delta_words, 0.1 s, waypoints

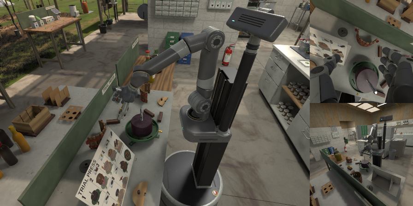R -206 669 822, -51 86 5, -18 -16 97, 120, tips 0 -75 176, 30 68 178, 0 68 178, -30 68 178. Base. Camera 1790, 1 61 79, 100 -1 0

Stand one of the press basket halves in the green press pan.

R right 3 down 17 away 51 tipaway 6 ccw 8 tipright 2 close 18t500507500i500488500m500488500r500488500
